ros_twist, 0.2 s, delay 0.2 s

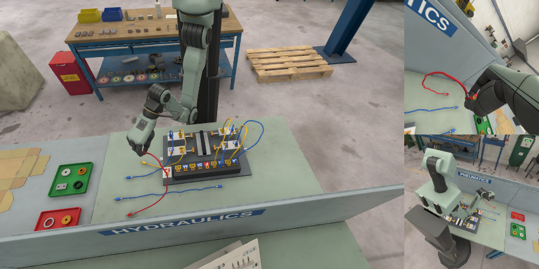R 535 -212 343, 10 -23 -97, 90 -40 19, 0, tips 21 43 148, 22 69 149, 9 54 75, -14 52 67. Base. Camera 973 75 1033, -62 -4 -79, -5 100 -1

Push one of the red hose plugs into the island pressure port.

twist: {linear: {x: -0.072, y: 0.147, z: -0.202}, angular: {x: 0.74, y: 0.10, z: 0.49}}
gripper: {position: 0.000}
thumb: {thumb_x: 0.000, thumb_y: 0.000, thumb_z: 0.000}
index: {index_x: 0.000, index_y: 0.000, index_z: 0.000}
middle: {middle_x: 0.000, middle_y: 0.000, middle_z: 0.000}
ring: {ring_x: 0.000, ring_y: 0.000, ring_z: 0.000}
cmd_vel: {linear: {x: 0.000, y: 0.000}, angular: {z: 0.00}}
